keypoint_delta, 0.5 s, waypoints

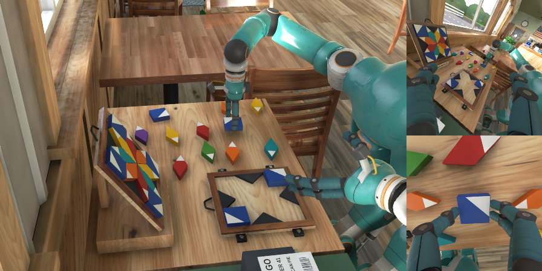R 101 755 1243, 1 100 0, -5 0 100, 53, tips 0 -35 145, 12 35 146, -12 35 146. L 226 503 688, -49 21 84, 77 -35 54, 126, tips 0 75 145, 12 -74 147, -12 -74 147. Base. Camera 801, 0 55 84, 100 -1 0

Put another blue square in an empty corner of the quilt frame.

R476489300505500515498501485t500509498i500492499m500492499 L500500500 B500500500
